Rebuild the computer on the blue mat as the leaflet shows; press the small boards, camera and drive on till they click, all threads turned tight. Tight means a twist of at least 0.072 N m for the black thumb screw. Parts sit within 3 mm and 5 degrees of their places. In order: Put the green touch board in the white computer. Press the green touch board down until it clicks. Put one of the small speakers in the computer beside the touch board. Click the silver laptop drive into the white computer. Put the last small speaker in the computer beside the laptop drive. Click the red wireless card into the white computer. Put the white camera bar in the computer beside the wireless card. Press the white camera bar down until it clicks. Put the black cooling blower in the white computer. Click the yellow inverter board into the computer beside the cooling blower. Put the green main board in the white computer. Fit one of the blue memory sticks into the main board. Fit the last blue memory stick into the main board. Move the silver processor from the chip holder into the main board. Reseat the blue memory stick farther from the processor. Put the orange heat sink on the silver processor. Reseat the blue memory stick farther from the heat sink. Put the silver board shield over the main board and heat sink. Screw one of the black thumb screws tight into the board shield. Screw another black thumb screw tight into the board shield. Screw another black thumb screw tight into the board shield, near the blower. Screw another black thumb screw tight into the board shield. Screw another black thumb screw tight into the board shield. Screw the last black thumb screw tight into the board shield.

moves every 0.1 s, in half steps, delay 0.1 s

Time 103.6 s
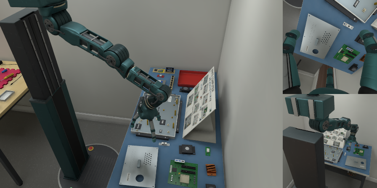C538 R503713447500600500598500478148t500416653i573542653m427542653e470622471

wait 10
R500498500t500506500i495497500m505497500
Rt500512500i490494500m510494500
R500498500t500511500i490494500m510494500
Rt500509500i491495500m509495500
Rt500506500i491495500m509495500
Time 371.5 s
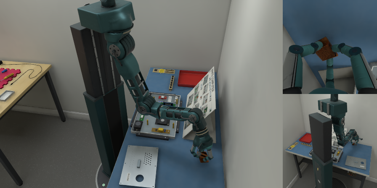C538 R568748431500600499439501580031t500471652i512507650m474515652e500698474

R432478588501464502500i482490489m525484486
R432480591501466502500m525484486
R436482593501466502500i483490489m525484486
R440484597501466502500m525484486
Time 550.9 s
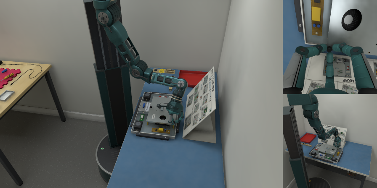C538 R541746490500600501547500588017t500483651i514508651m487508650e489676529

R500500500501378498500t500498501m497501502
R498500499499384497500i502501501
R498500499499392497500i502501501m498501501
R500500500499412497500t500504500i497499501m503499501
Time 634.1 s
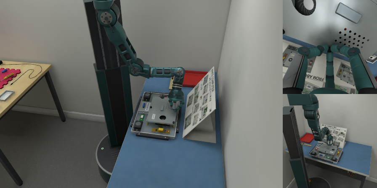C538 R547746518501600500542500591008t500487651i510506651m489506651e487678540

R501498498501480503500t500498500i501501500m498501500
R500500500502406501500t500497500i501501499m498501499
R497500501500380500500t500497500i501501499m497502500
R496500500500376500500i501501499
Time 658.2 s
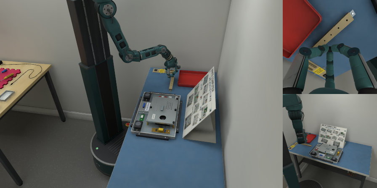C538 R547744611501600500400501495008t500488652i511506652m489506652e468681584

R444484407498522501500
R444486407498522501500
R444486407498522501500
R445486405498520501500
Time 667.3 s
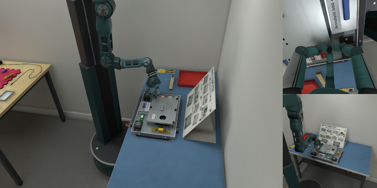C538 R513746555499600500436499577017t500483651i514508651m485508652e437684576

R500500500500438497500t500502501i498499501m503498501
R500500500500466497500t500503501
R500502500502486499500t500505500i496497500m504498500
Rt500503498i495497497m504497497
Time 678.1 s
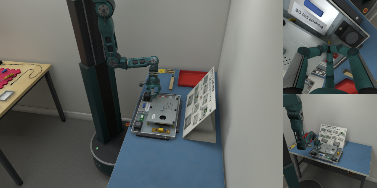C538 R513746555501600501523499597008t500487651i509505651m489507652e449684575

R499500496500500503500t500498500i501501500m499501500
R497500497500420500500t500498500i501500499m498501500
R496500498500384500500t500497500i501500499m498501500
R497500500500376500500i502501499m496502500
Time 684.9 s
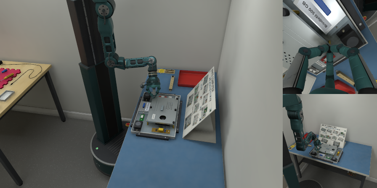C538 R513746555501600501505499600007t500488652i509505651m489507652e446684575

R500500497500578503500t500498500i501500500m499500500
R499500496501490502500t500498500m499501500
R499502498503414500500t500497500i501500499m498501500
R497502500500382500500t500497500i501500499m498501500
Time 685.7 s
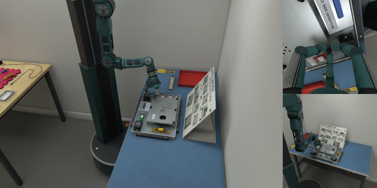C538 R513746555499600500450499587021t500481651i515509651m483510652e441684575

R503500500500404497500t500498501
R503500500500428497500t500502501i497498501m503498500
R503500500500456497500t500503501i497498501
R501500502500486497500t500504501
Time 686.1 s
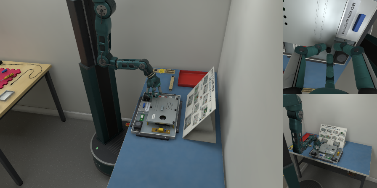C538 R513746555499600500410499544022t500481652i516509652m483510652e434683578

R500502500502508499500t500504500i495497500m504498500
R500502500502538499500t500504500
R500502500501568502500t500503500m504498501
R500502500501590502500t500501500i498499499m501500500
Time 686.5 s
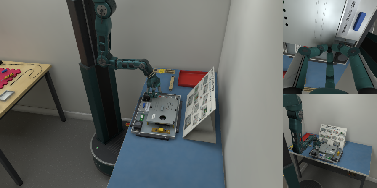C538 R513746555500600500416500555012t500486653i511507653m487508652e434683578

R499502498500606500500t500505497i494496496m505497497
R499502498498618501500t500509495i488493493m511494493
R500502500498622501500t500510495i488493492m512493492
R500500500500622503500t500507497i491495495m510495495
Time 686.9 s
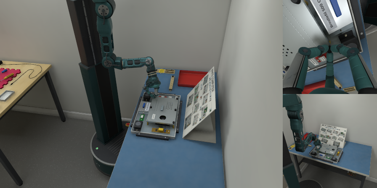C538 R513746555501600501477500597008t500488651i509505651m488507652e441684575

R502500499501622502500t500501500i498499499m502499499
R500500497501600502500t500498501i501501501m499501501
R500500497501518502500t500498500i502501500m498501500
R500500497501432502500t500497500i502501500m498501500
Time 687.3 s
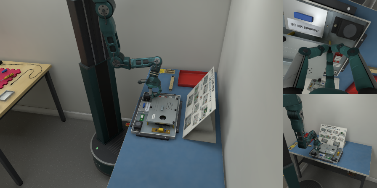C538 R513746555501600500548499587011t500487652i511506652m487508652e455684574

R500502500500386500500t500496500i502501499m497502500
R497500500499378498500t500494501i505503500m495503501
R498500501499376498500t500493501m495503501
R500500500499380498500t500494501
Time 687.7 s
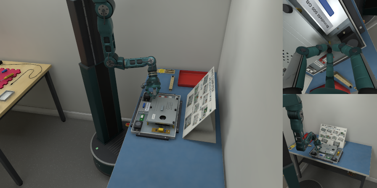C538 R513746555500600501475499597019t500483652i514508652m484509652e445684575

R503500500499390498500t500495501m499500500
R502502499500402497500t500496501
R502502499500422497500t500503501i496498501m505497500
R500500500500448497500i496498500
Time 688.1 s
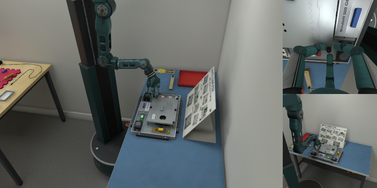C538 R513746555499600500416500554025t500478652i517510652m482511652e435683577

R501502502502474499500t500505500i496498500
R500502500502490499500t500506500i496498500m505497500
R500502500t500504500i499499500m502499500
Rt500504498i493496497m506497497
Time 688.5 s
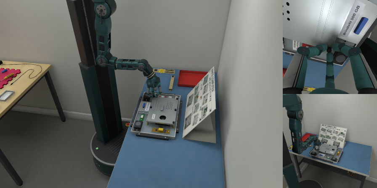C538 R513746555501600500408501538014t500485653i513508653m487507653e433683579

Rt500508495i488493492m511494493
R500502500501504502500t500511493i484491489m515491490
R502500499500512500500m513492491
R502500499500530500500i485491491
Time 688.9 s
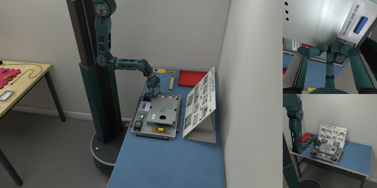C538 R513746555500600501408500540010t500485651i512507652m489506651e433683579

R502500499500560500500t500510495i486492492m512493493
R500498500500584500500i491494495m512492492
R500500500500600500500
R502500499500612500500
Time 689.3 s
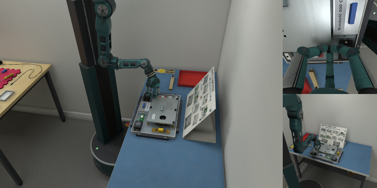C538 R513746555500600501435500576008t500486651i508505650m489506651e435684577

R500500497501620502500t500510495i491494495m513491492
R500500497500622503500t500509496i493495496m511492493
R500500497500624503500t500503498i497498498m505497497
R499498496500616503500t500499500i500500499m499500500
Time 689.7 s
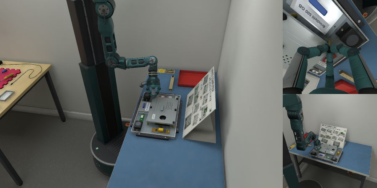C538 R513746555501600500513500599008t500486651i509505650m489506651e447684575

R499498496501546502500t500498500i501500500
R499500496501454502500t500498500i501500500m499501500
R497502500501394502500t500497500i500500499m498501499
R497500500500378500500i500500499m498501500
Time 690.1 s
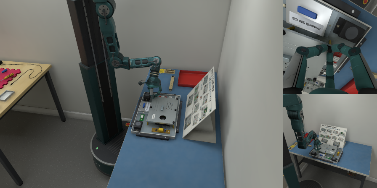C538 R514746555500600500524500597013t500484651i512507651m487507651e453684574

R497500500500376500500t500499500i500500499m498501500
R498500501502378499500
R500500500500388497500
R502500499500398497500i501501500
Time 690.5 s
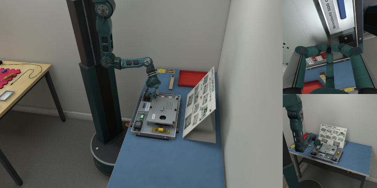C538 R513746555499600501443499582015t500483651i512507650m485509651e440684575

R500500500500412497500t500500502i501501502m501500501
R501498502500440497500t500501502i500500502m502499501
R501500502500468497500t500502501m503498501
R502502499502494499500t500504500i498499500m504498500
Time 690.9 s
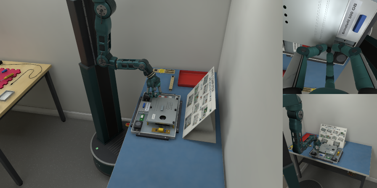C538 R513746555500600500409500542015t500484652i513507652m486508652e434683578

R499502498502518499500t500503499i497498498m504498498
R498502501500552500500t500507497i491495495m509495495
R498502501500578500500t500511495i486492492m515492491
R500502500501598502500t500512494i486492492m515491491
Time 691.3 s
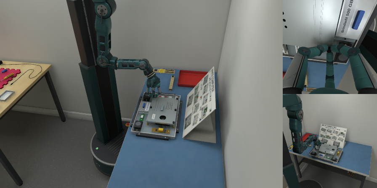C538 R513746555500600500420500560009t500486652i509505651m489507652e434683578

R500500500501610502500i488493493m514492491
R502500499498618501500
R502500499498620501500
R500500497501622502500t500505498i494496497m507496496
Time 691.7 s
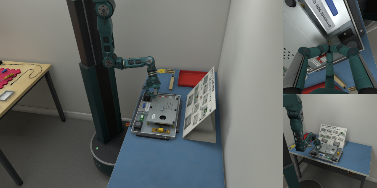C538 R513746555501600500485500599007t500487651i509505650m489506652e443684575

R500500497501622502500t500499500i499500500m501500500
R499500496501572502500i501500500m499500500
R499500496501480502500t500498500i501501500m499501500
R500502497501408502500t500497500i501501499m499501500
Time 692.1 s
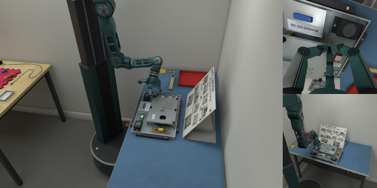C538 R513746555501600500546500589011t500486652i511506652m487507652e455684574

R497500500500380500500t500496500i501501499m498501500
R497500500500376500500i502501499m496502500
R498502501502376499500
R501500502500382497500
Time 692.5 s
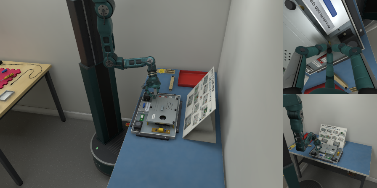C538 R513746555499600500468499595017t500482651i513507651m484509652e444684575

R501500502500394497500
R503500500500406497500t500499502i502501502m500500501
R504500499500430497500t500502501i499499502m503498501
R502500499500460497500t500503501
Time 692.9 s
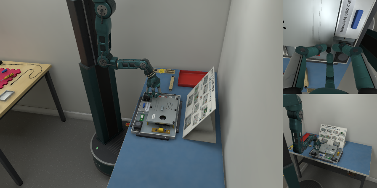C538 R513746555499600500413499550019t500483652i514508652m483510652e434683577

R500500500500488497500t500504501i496498501m505497500
R500502500502510499500t500501500i498499499m503498499
R498502501500542500500t500505497i493496496m507496496
R498502501501572502500t500509495i487493492m512493493
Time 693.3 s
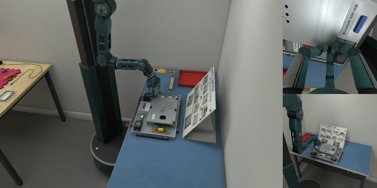C538 R513746555500600500411500545013t500485653i512507653m487507653e433683578

R500502500500592500500t500512494i486492491m514492491
R502500499500606500500
R502500499500616500500
R500500497500622500500
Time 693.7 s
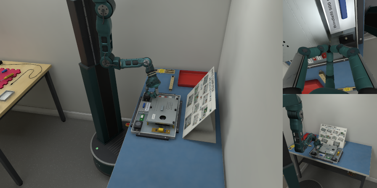C538 R513746555501600501458500591007t500487651i508505650m489506651e438684576

R500500497500624503500t500507497i493496496m509495495
R502500496500622503500t500501499i498499499m502499499
R499500496501594502500t500499500i501500500m499500500
R499500496501510502500t500498500i501500500
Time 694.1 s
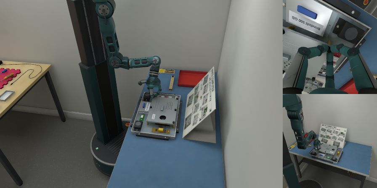C538 R513746555501600500540500591009t500486651i510506651m488507652e452684575

R497500497501426502500t500497500i501500499m499501499
R497500500501384502500t500496500i501500499m498501500
R497500500500376500500i501501499m497502500
R500500500500376500500
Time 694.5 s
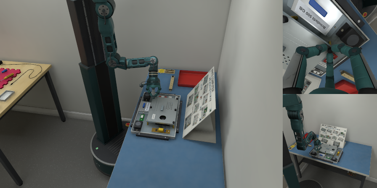C538 R513746555500600500495500600015t500483651i511507650m485508652e448684575

R501500502500380497500
R501500502500392497500
R501500502500400497500
R503500500500422497500t500502501i500500502m503498501
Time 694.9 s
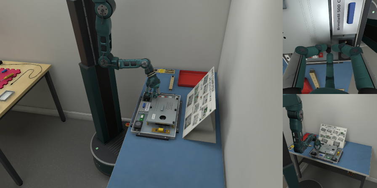C538 R513746555499600500425499566017t500483651i513507650m484509652e436684576

R503500497500450497500
R502500499500476497500i499499502
Rt500503501i497499501m504498500
R500500500t500502499i496498498m504498498
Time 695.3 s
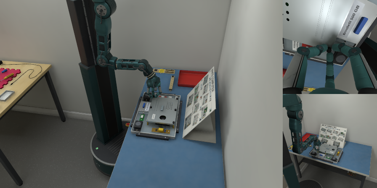C538 R513746555500600500408500539014t500485652i513508653m487508653e433683578

Rt500506497i490494494m510494494
Rt500511493i484491489m515491490
R502500499500504500500
R502500499500512500500m513492492
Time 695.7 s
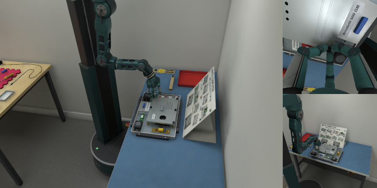C538 R513746555500600500408500539010t500486651i512507652m489506651e433683579

R502500499500532500500i486492491
R502500499500562500500t500511495i487492492
R502498499500586500500i492495495m513492492
R502500499500602500500
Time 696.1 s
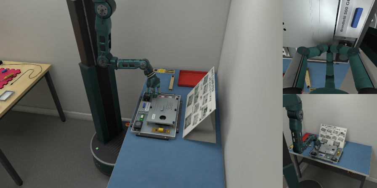C538 R513746555500600501424500565007t500486651i508505650m489506651e434683577

R502500499500614500500
R500500497498620501500i492494495m513491492
R500500497500622503500t500508496i493495496m510493493
R499500496501624502500t500503499i497498499m504497498
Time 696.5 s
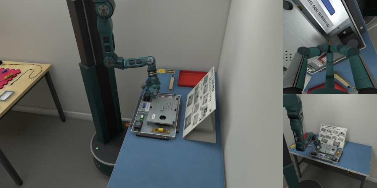C538 R513746555501600500493500600008t500487651i509505650m489506651e444684575

R499498496501612502500t500499500i500500499m499500500
R499500496500536503500t500498500i501500500
R497500497500446503500t500498500i501500499m499501500
R497500500501392502500t500497500i500500499m498501500
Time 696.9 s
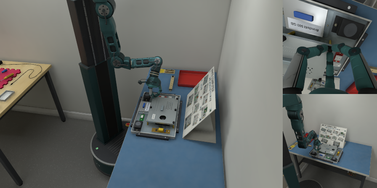C538 R514746555501600500540500592012t500485651i512507651m488507652e455684574

R496500501501380502500i500500499m497502500
R496500501500378500500
R498500501500378500500
R500500500500386497500i501501500
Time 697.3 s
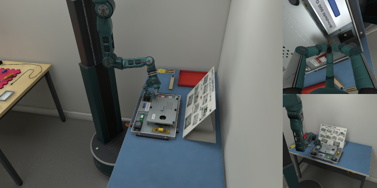C538 R513746555499600500460499591016t500483651i512507650m485508652e442684575

R502500499500398497500t500499500i502501500m499501500
R500500500500416497500t500501501i500500502m502499501
R500500500500442497500t500502501
R500500500500472497500m503498501
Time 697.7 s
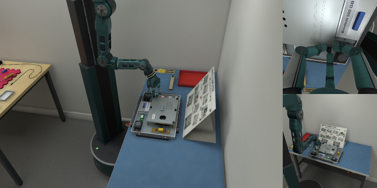C538 R513746555499600500412499547017t500483651i513508651m485509652e434683578

R500500500500498500500t500503501i497499501m504498500
R500500500500522500500t500501500i499499499m502499499
R500502500500554500500t500505498i493496496m507496496
R500502500500578500500t500507496i490494494m510494494
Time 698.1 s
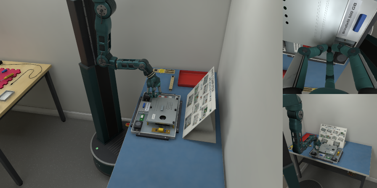C538 R513746555500600500413500550012t500485652i511507652m488507653e433683578

R500502500500598500500t500505497i494497497m507496496
R500500500501612502500t500505497i494497497m508495495
R502500499501620502500t500506497i493496496m510494494
R502500499500620500500t500507496i492495495
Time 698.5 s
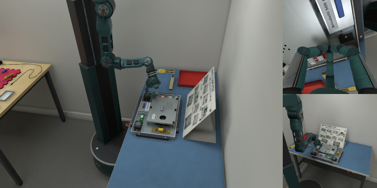C538 R513746555500600501467499594009t500486651i509505651m488507652e440684575

R500500497498620501500t500503499i496498498m505497497
R502500493498622501500t500501500i501500500m501500500
R501500494501564502500t500499500i502501500m499501500
R501500494501472502500t500498500i502501500m499501500
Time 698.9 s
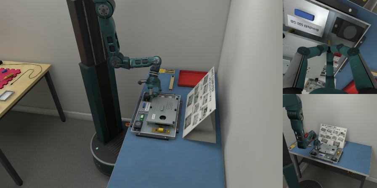C538 R513746555501600500547500588010t500486651i510506651m488507652e454684574

R499500498501404502500t500497500i501501500m498501500
R497500500500380500500t500496500i501501499m497502500
R498500501500376500500t500498500m497502500
R498502501500376500500
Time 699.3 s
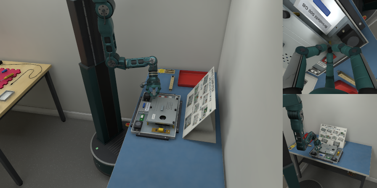C538 R513746555500600500486500599016t500482651i512507651m485509652e447684575

R500500500500384497500i502501500m498501500
R501500502500396497500t500499501i503502502
R503500500500410497500i502501502m501500501
R503500500500434497500t500502502i499499502m503498501
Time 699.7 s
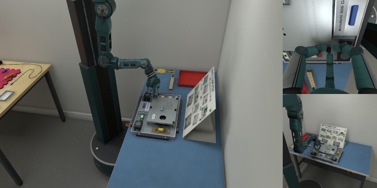C538 R513746555499600500420499560019t500482651i515508651m483510652e435684577

R500500500500462497500t500503501i497498501
R500500500502490499500t500504501i496498500m505497500
R500502500502512499500t500502499i497499499m503498499
R500502500500544500500t500506497i493496496m508496496
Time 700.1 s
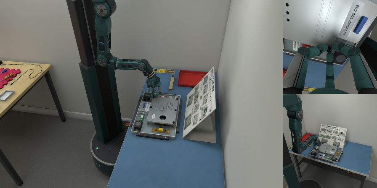C538 R513746555500600500409500541013t500485653i513507653m487507653e433683578

R498502501501574502500t500510495i487492492m513493492
R499502498501594502500t500513494i485491491m515491491
R499500498500608500500t500512494i488493492
R499500498498618501500
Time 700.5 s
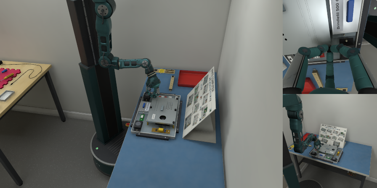C538 R513746555500600501442499582007t500487652i509505651m489506652e436684576

R500500497498622501500
R500500497501622502500t500507497i493496496m509495495
R500500497501622502500t500501499i499499499m502499499
R499500496501588502500t500499500i501500500m499500500
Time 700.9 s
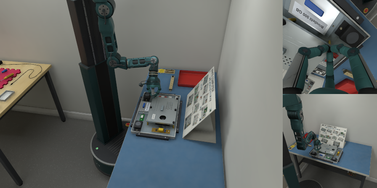C538 R513746555501600500523500597008t500487651i509505651m489507652e449684575

R497500497501500502500t500498500m499501500
R499500498501420502500t500497500i500500499m498501500
R497500500501382502500t500496500i501500499m498501500
R498500501500376500500i502501499m497502500
